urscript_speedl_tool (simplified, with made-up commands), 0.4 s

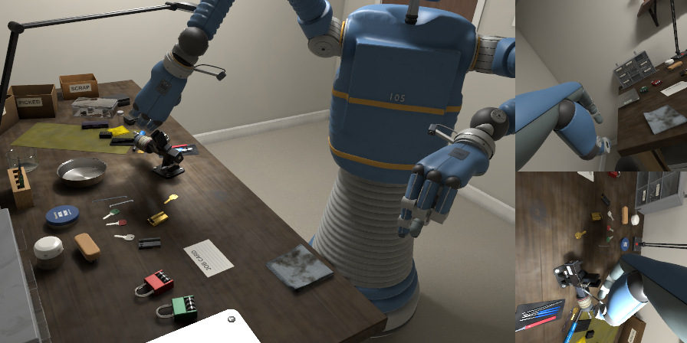R -302 585 1340, -37 67 64, -42 49 -76, 5, tips 26 53 198, 29 97 200, 11 70 119, -18 65 107. L 373 579 814, -30 90 -32, 62 44 65, 25, tips 27 -39 198, 27 -111 200, 11 -70 120, -18 -65 107. Camera 763, 3 49 87, 100 -6 0

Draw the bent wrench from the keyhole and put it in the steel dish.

right: speedl(in_tool([0.000, 0.000, 0.000, 0.00, 0.00, 0.00]), a=5)
right: rq_move(255)
right: set_thumb([0.000, 0.016, 0.000])
right: set_index([0.000, -0.011, 0.000])
right: set_middle([0.000, 0.000, 0.000])
right: set_ring([0.000, 0.000, 0.000])
left: speedl(in_tool([0.000, 0.000, 0.000, 0.00, 0.00, 0.00]), a=5)
left: rq_move(212)
left: set_thumb([0.000, 0.000, 0.000])
left: set_index([0.000, 0.000, 0.000])
left: set_middle([0.000, 0.000, 0.000])
left: set_ring([0.000, 0.000, 0.000])
